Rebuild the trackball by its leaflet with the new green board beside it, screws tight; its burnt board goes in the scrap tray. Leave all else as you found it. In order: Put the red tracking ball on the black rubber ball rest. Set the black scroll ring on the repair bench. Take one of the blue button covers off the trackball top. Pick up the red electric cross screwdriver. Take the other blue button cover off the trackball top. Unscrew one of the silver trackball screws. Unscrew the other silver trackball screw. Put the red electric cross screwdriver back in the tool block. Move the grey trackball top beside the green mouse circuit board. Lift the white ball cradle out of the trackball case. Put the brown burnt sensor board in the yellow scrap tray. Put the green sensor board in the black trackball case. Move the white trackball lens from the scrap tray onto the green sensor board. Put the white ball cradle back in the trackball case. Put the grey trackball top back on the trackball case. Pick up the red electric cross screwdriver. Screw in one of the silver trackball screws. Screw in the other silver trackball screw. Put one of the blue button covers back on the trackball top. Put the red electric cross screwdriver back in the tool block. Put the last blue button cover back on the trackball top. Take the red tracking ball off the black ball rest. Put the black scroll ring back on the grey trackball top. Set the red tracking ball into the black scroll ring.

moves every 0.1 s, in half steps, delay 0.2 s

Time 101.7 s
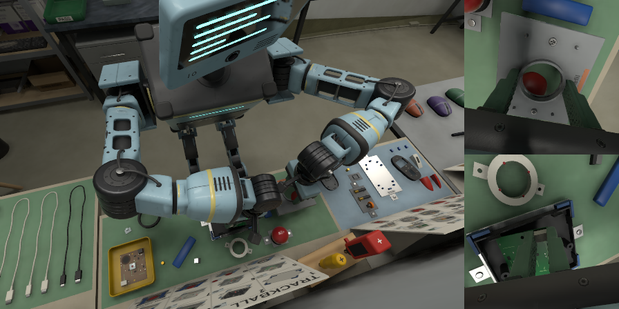C558 R506676292464593489412462472015e450608293 L556670316498600501471499596057e617612365

R494498500506500483500
R492502500509502475500
R489502500509502469500
R490500501511502468500
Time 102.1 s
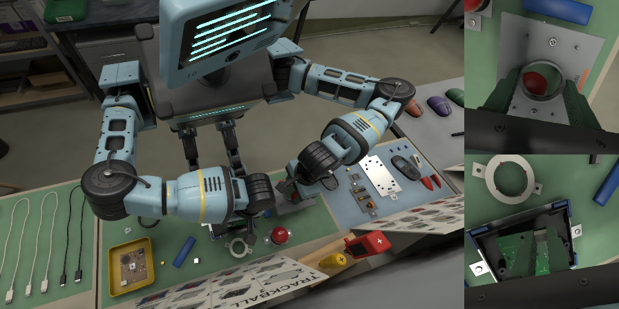C558 R504675292475596492408473472015e442609291 L556670316498600500471499596057e617612365

R492500500509502469500
R494500500506500475500
R494500500505500482500
R497500500505500490500
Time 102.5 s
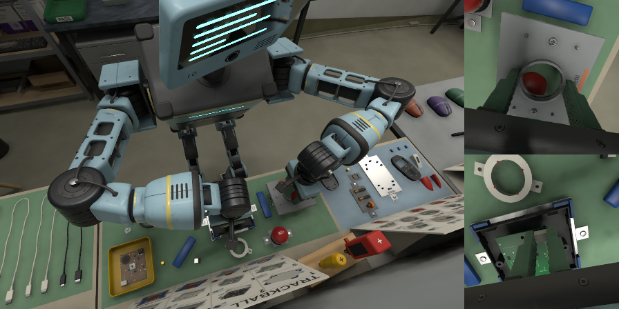C558 R502675292496600499404496472015e428612289 L556670316498600500471499596057e617612365

hold
hold
hold
hold
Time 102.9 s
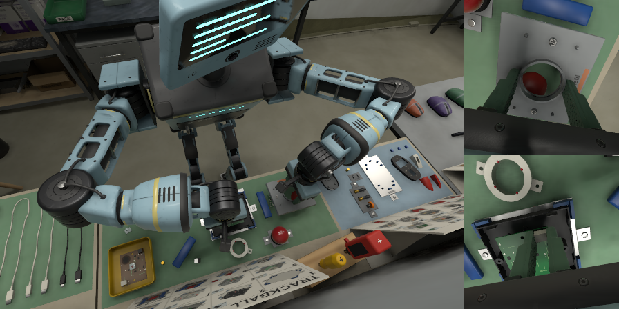C558 R502675292501600501404501472015e425613289 L556670316498600501471499596057e617612365

R500504500499500501500
R501508501496500501500
R501512501
R500514500
R500518500
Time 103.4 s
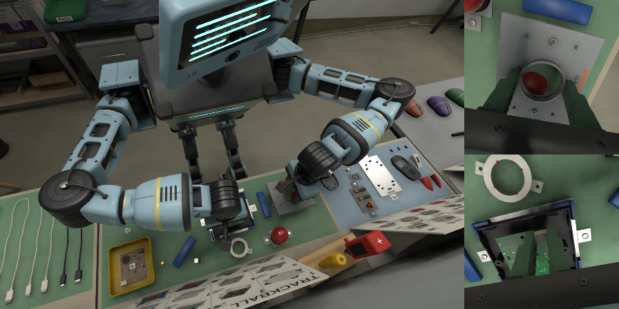C558 R502676292500600499404500472015e426613289 L556670316498600501471499596057e617612365

R500520500
R500520500e503500500
R500518500e503500500
R500510500e503502500
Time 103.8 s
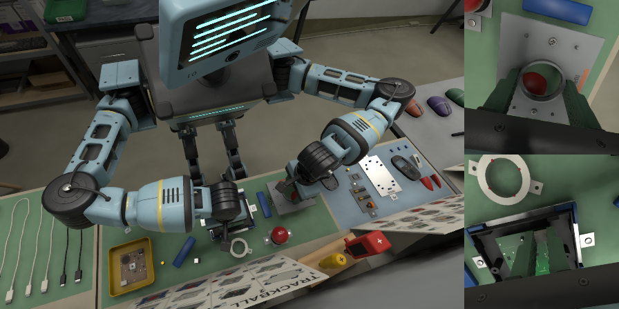C558 R502680292500600499404500472015e426615289 L556670316498600501471499596057e617612365

Re503504500
hold
hold
R500504500500500500510
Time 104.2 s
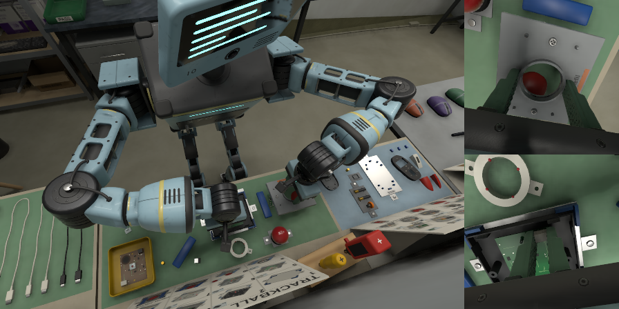C558 R502681292500600499404500472015e426615289 L556670316498600500471499596057e617611365

R500504500500500500506
hold
hold
hold
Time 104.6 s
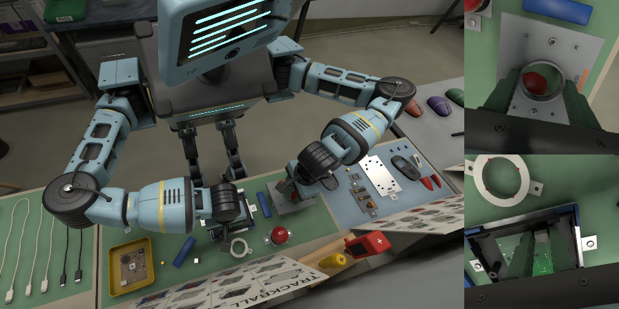C558 R502681292500600499404500472021e426615289 L556670316498600501471499596057e617611365

hold
R501484501
R497464500
R487452495
R472452488500500500511
R447460476
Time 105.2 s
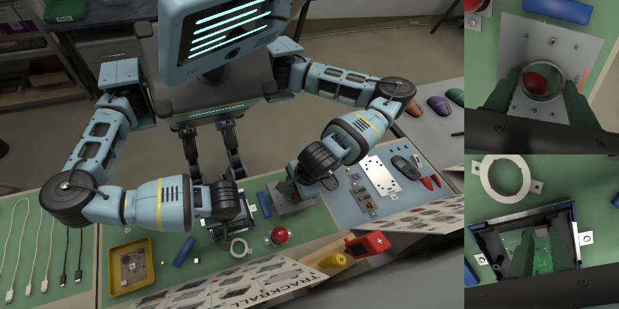C558 R501675292500600499404500472021e424612289 L556670316498600501471499596057e617611365

R420472465501498501500
R408482460e413496516
R407488459e414498520
R407496459e416504524
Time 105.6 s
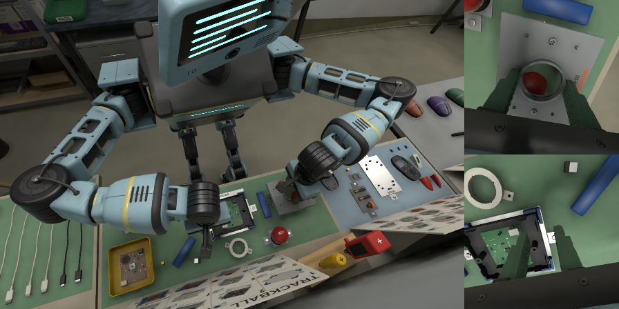C558 R486668285500600499404500471032e409610291 L556670316498600501471499596057e617611365

R407500459500498500500e417506528
R404502459501498501500
R404498459501498501500
R407500459
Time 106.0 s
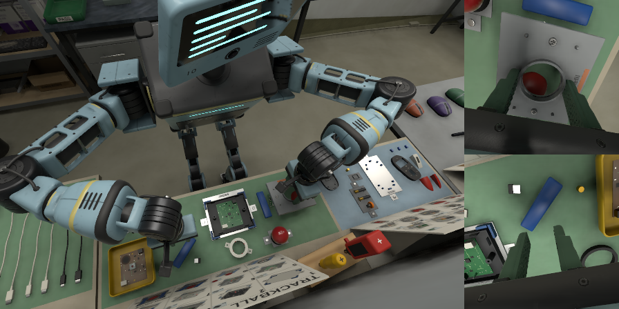C558 R466668276500600499405500470032e391611297 L556670316498600501471499596057e617611365

R407500459500498500500
R408502460e448506535
R413506463
R436514472
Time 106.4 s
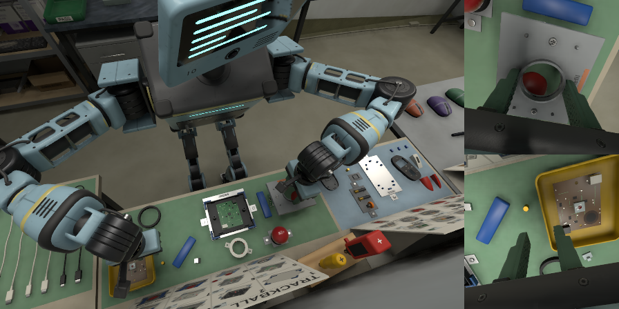C558 R445668268500600500405500469032e378614305 L556670316498600501471499596057e617611365

R461524482
R483518491501498501500
R494506497
R500500500500500500500
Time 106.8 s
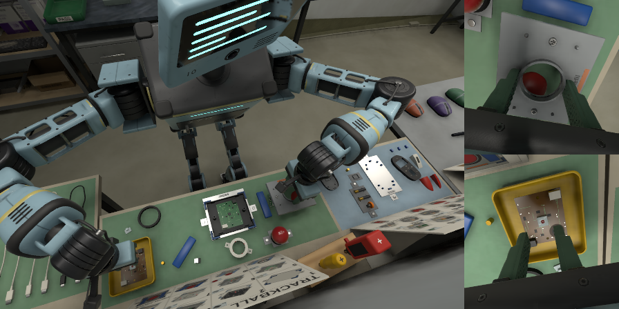C558 R436672263500600500405500468032e373616308 L556670316498600501471499596057e617611365

hold
hold
R501514501
R503530500
R503534500
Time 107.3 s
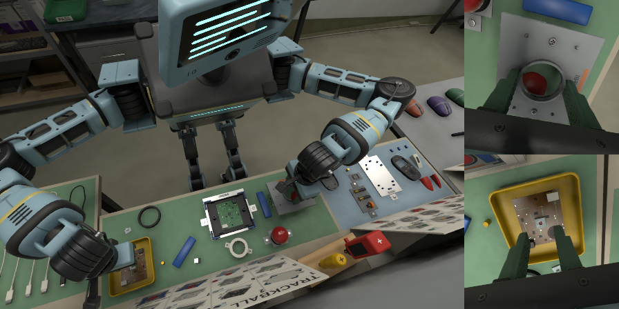C558 R436673263500600500405500468032e373617308 L556670316498600501471499596057e617611365

R501528499
R500526500
R500526500
R500522500
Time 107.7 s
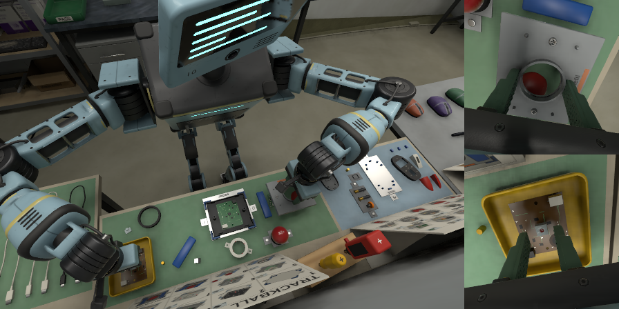C558 R436679263500600501405500468032e374619308 L556670316498600501471499596057e617611365

R500516500
hold
R500502500
R500500500500500500468
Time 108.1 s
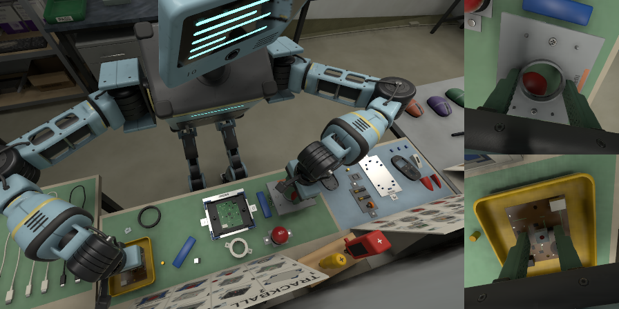C558 R436683263500600500405500468032e374620307 L556670316498600501471499596057e617611365

hold
hold
hold
hold
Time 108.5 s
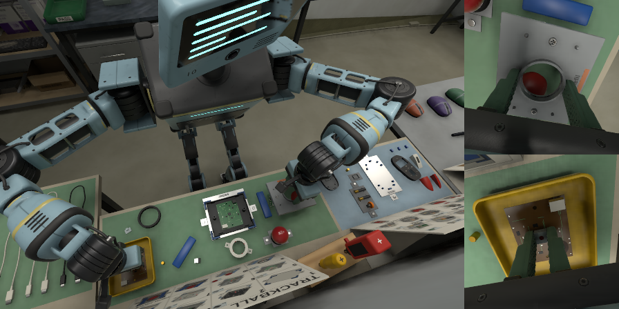C558 R436683263500600500405500468015e374620307 L556670316498600501471499596057e617611365

hold
R500488500
R504476502
R518468510e509482495
R536466521e515478489
R563472535
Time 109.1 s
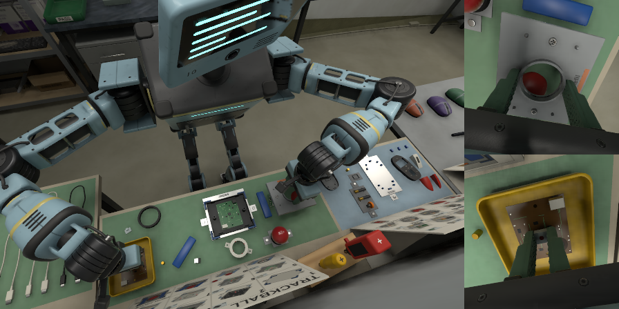C558 R437679264500600500405500468015e374618307 L556670316498600501471499596057e617611365

R582484547
R592492551500502500500
R594498554
R594500554e565488464
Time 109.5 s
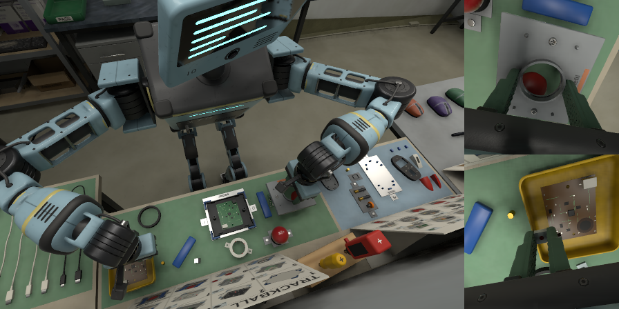C558 R451674272500600500405500468015e382616301 L556670316498600501471499596057e617611365

R595500551e572486466
R595500551501502499500e577488469
R593502553
R593500553
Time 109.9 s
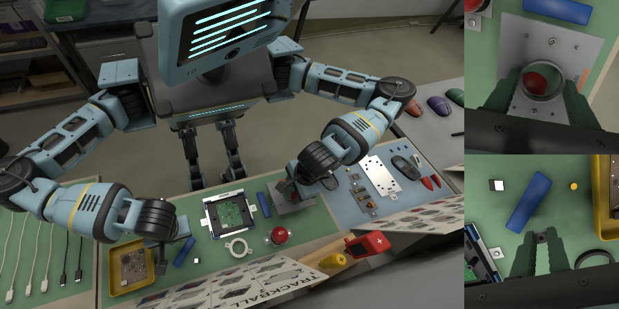C558 R471674283500600500405500469015e398613294 L556670316498600501471499596057e617611365

R593500553
R593500553e592492485
R588500550500502500500e592488490
R571500541
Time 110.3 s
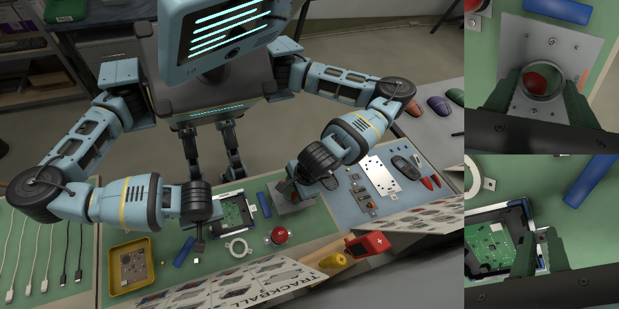C558 R491674295500600501405500470015e418612289 L556670316498600501471499596057e617611365

R551500529
R526500514
R507500504
hold
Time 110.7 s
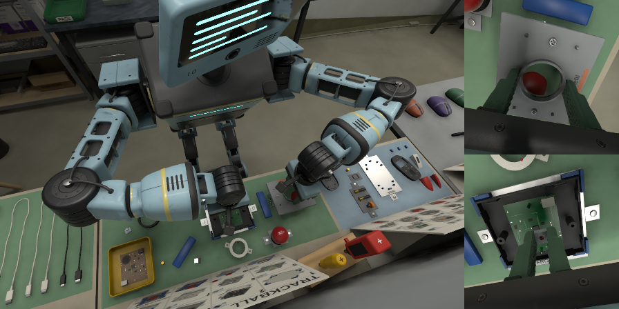C558 R505674302499600501404500471015e430612289 L556670316498600501471499596057e617611365

hold
hold
R500514500
R500526497500498500500
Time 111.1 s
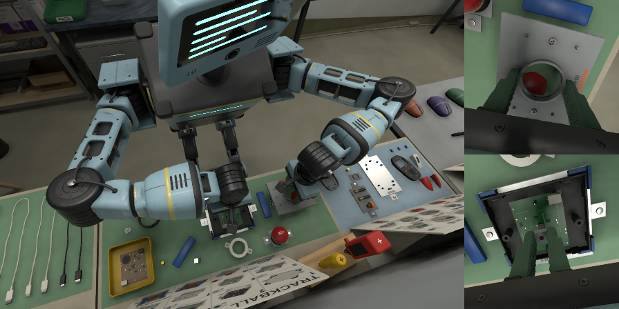C558 R505674302500600501404500471015e430612289 L556670316498600501471499596057e617611365

R499526499
R500518500
R500514500
R500514500
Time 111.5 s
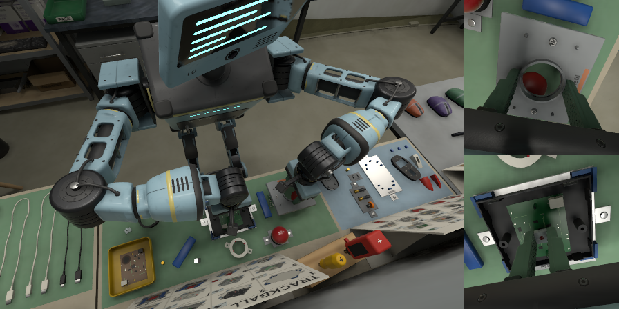C558 R505679302500600501405500470015e430614289 L556670316498600501471499596057e617611365

hold
hold
R500502500500500500513
hold
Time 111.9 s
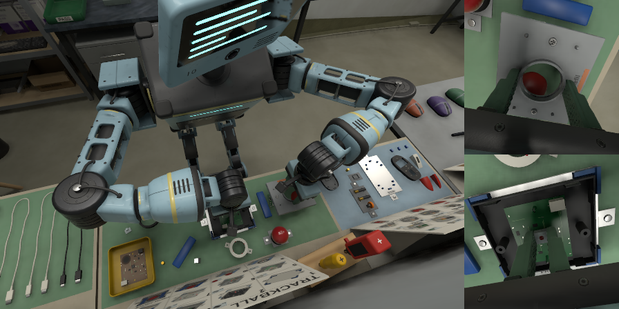C558 R505681302500600501405500470015e430615289 L556670316498600501471499596057e617611365

hold
hold
R500500500
hold
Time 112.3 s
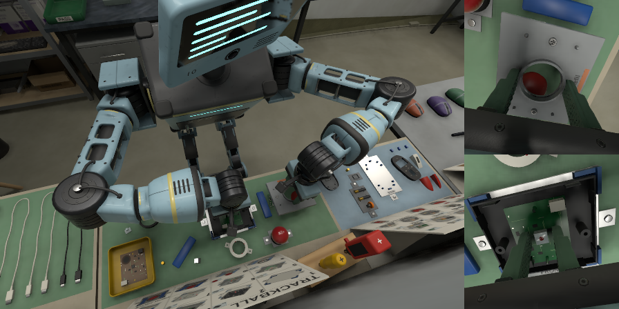C558 R505681302500600501405500470028e430615289 L556670316498600501471499596057e617611365

hold
R500480500
R500462497500500500540
R505458485500500500540
R509468469500498500538
R516480447500496500500
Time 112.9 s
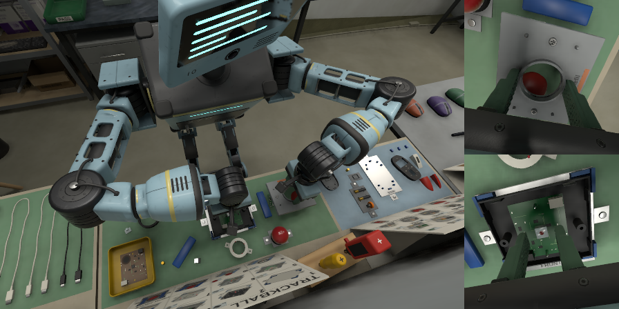C558 R506675301500600501405500470048e430613289 L556670316498600500471499596057e617611365

R521490426500494500500e517500501
R524498417500492500500e521498502
R522498421499492499500e525504501
R519498438497494500500e521504502
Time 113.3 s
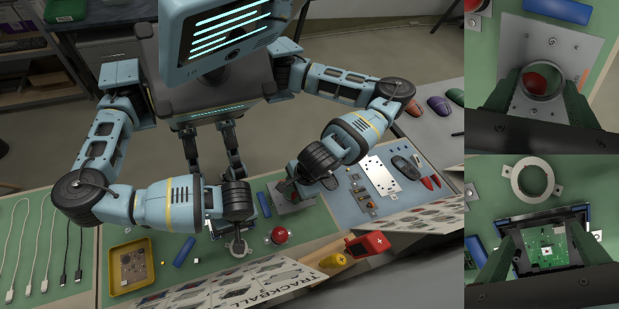C558 R510672287500600501406500466072e433612289 L556670316498600501471499596057e617611365

R513502458
R508498476
hold
hold
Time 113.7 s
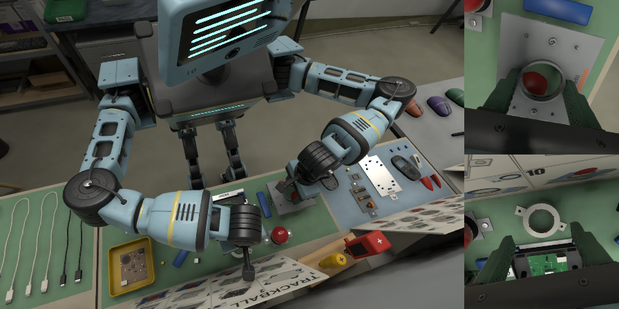C558 R513672277500600500407500463072e437613290 L556670316498600501471499596057e617611365

hold
R500512500
R501524499
R501530499500498500500
R501526499
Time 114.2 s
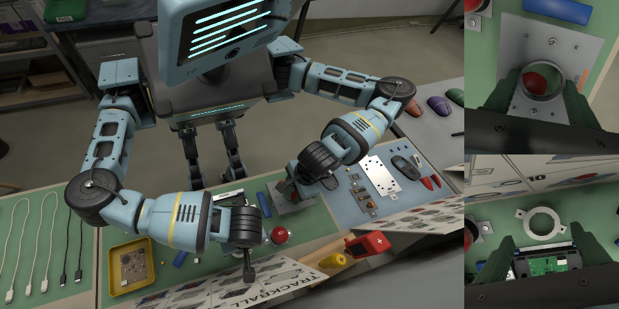C558 R513674277500600500407500464072e437614289 L556670316498600501471499596057e617611365

R500530500
R500534500
R500528500
R500516500
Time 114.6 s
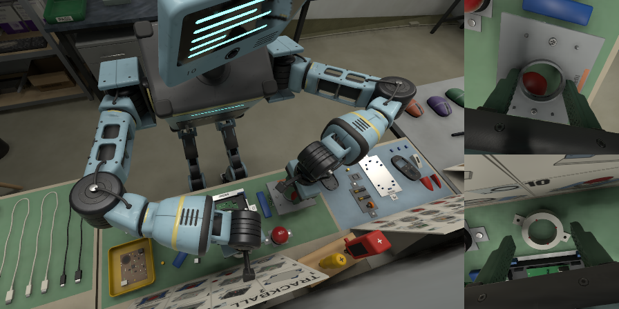C558 R513680276500600500407500463072e438618289 L556670316498600500471499596057e617611365

R500508500
hold
hold
R500500500500500500471
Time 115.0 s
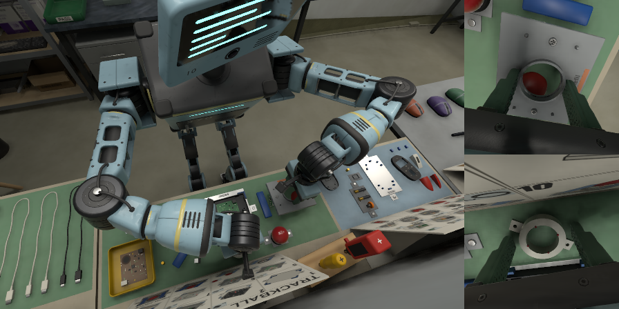C558 R513683276500600500407500463072e438619289 L556670316498600501471499596057e617611365

hold
hold
hold
hold
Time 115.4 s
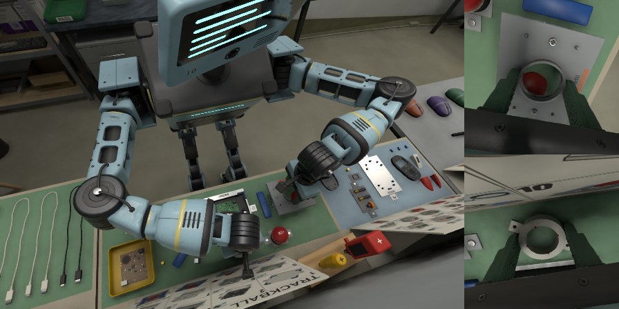C558 R513683276500600500407500463055e438619289 L556670316498600501471499596057e617611365

hold
R500490500
R500478500500502500500
R500458503500506500500
R497442508500514500500
R494438517500524500500
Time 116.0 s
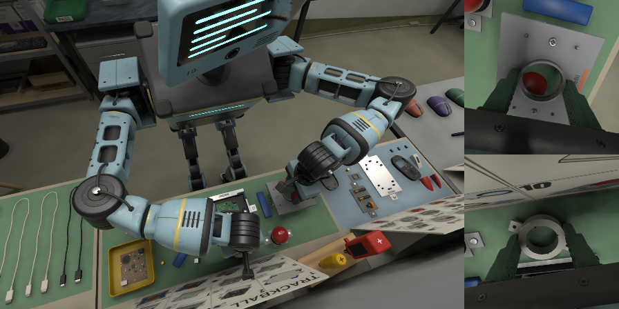C558 R513680276500600500407500464055e437617289 L556670316498600501471499596057e617611365

R492448524501530499500
R492464527503534500500
R492480527501538501500e490476504
R492490529500538500500
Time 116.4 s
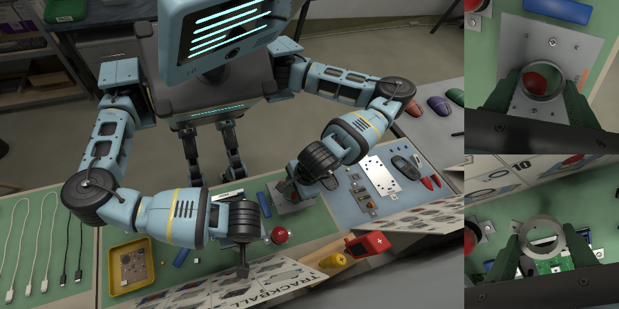C558 R512668280501600500402501482055e435611290 L556670316498600501471499596057e617611365

R491494531500538500500
R490496534500536500500
R490498536500536500500
R490500536500538500500
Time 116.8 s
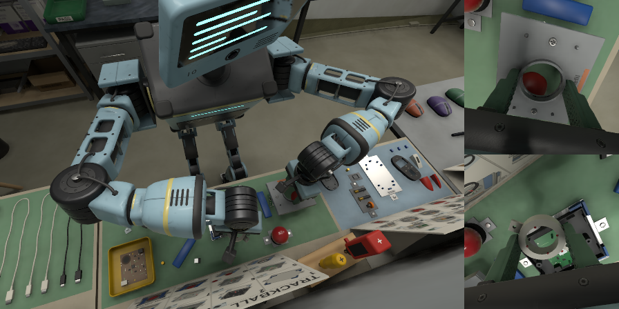C558 R510666287500600500401500510055e433607290 L556670316498600501471499596057e617611365

R490500534500538500500
R489502532501536499500
R491502531501536499500
R492504527501536501500
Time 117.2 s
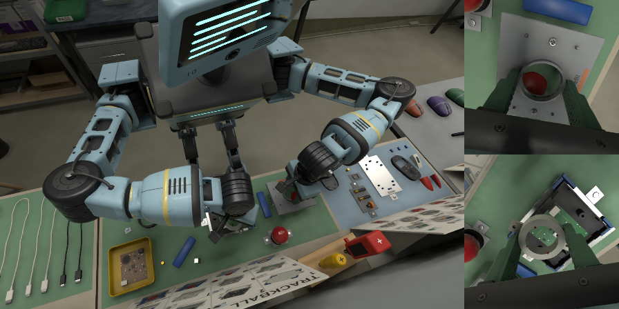C558 R508666294500600500407500537055e431606290 L556670316498600501471499596057e617611365

R494506522501534501500
R494514522500524500500
R494520522500512500500
R495516515
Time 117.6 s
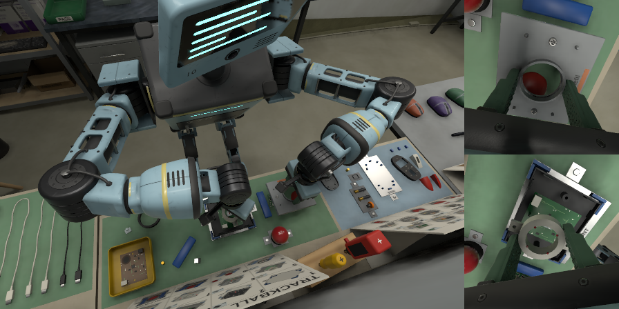C558 R506667300500600500419500559055e430606290 L556670316498600501471499596057e617611365

hold
hold
hold
hold
